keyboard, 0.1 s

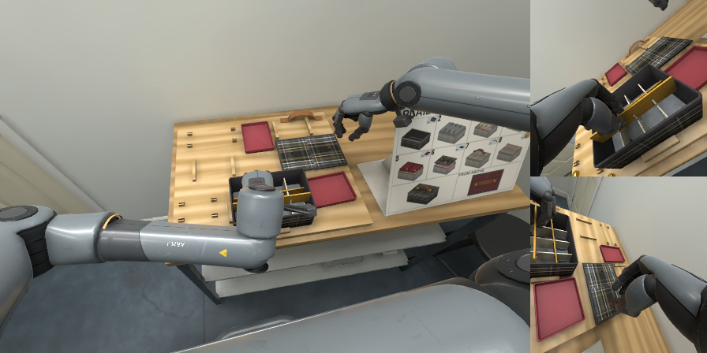R 215 474 468, 0 100 1, -81 -1 59, 13, tips 16 33 123, 25 62 125, 6 62 124, -13 40 66. L -4 543 308, 0 100 8, 12 8 -99, 0, tips 17 -40 123, 24 -54 124, 6 -54 124, -14 -42 57. Base. Head -13 55. Camera 649, 0 82 57, 100 0 0

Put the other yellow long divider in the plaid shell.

R> x1
